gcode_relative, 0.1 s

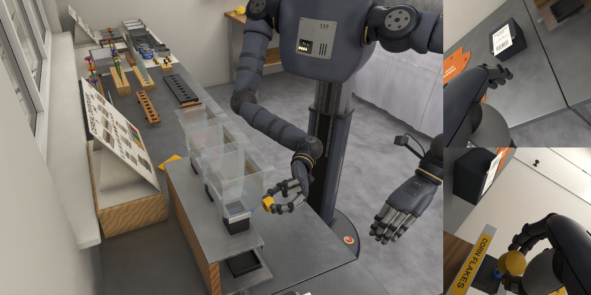R 574 133 196, 87 -46 -19, 47 88 2, 28, tips 15 24 124, 23 66 125, 6 66 125, -10 43 56, -22 42 51. L 430 399 164, 0 0 -100, -94 34 0, 96, tips 15 23 117, 22 -117 118, 4 -118 118, -12 -118 115, -28 -115 95. Base. Camera 1150 463 819, -63 -54 -56, -62 78 -5

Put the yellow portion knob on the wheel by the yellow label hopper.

T1 G91 G1 X2.9 Y-1.5 Z-0.5 A0.0 B0.0 C0.0 S12.8
